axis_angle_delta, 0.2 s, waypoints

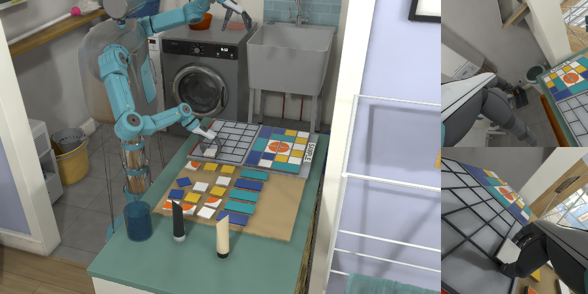R 429 -280 42, 9 -3 -100, 96 -27 10, 50, tips 15 14 124, 21 79 125, 4 79 125. L 538 62 497, 0 0 -100, -100 0 0, 96, tips 15 12 123, 21 -106 124, 4 -106 125. Base. Camera 550 -1942 1084, -4 85 -52, 100 4 -1

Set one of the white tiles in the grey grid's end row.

right position: 0.1 0.0 0.0; rotation: -0.04 1.00 0.00 0.5; gripper: 5.2; thumb: 0.0 0.0 0.0; index: 0.0 0.2 0.0; middle: 0.0 0.2 0.0
left position: 0.0 0.0 0.0
base: 0.0 0.0 0.0
